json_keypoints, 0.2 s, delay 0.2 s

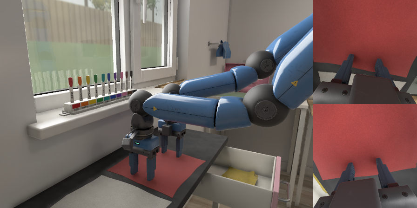R 592 75 799, 0 0 -100, 100 -5 0, 53. L 604 258 799, 0 0 -100, -100 5 0, 53. Base. Camera 260 771 1163, 48 -84 -23, -87 -50 0
{"right": {"points": [592.7, 75.1, 919.1, 555.8, 76.5, 799.2, 628.9, 72.7, 799.0]}, "left": {"points": [603.3, 257.9, 919.4, 567.3, 259.8, 799.3, 640.3, 255.8, 799.6]}, "base": [0.0, 0.0, 0.000]}

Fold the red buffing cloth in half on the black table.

{"right": {"points": [593.1, 75.1, 917.5, 556.2, 76.5, 797.6, 629.2, 72.7, 797.4]}, "left": {"points": [603.0, 257.5, 915.9, 566.9, 259.3, 795.7, 640.0, 255.4, 796.0]}}
